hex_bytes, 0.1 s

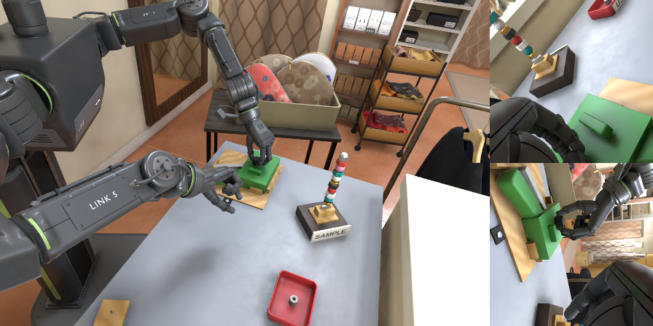R 13 466 445, 64 75 -14, 36 -14 92, 13, tips 12 21 105, 13 58 106, 6 36 62, -8 34 55, -18 33 50. L 73 526 673, -2 100 1, -73 -2 69, 17, tips 12 -25 104, 20 -54 105, 5 -56 105, -8 -34 49, -18 -33 44. Base. Camera 585, 5 63 78, 100 -8 0

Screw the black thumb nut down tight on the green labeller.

800800800800800800D688008008008008008008008008008008008008008008007FC7FD7FF7FE7FA9FEF7C800800800800800800800800800800800800800800800800800800
